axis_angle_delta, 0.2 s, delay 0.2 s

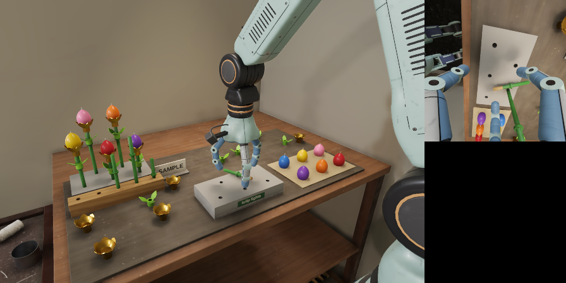R 350 -100 106, 2 -3 -100, 73 -68 3, 92, tips 0 -59 147, 44 25 147, -46 26 147. Base. Camera 31 407 452, 57 -71 -41, -79 -62 -2

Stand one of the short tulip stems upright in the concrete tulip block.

position: 1.0 0.2 0.0; rotation: -0.02 0.09 -1.00 11.1; gripper: 6.1; thumb: 0.0 1.3 0.0; index: -1.7 -1.0 -1.4; middle: 1.7 -1.0 -1.2
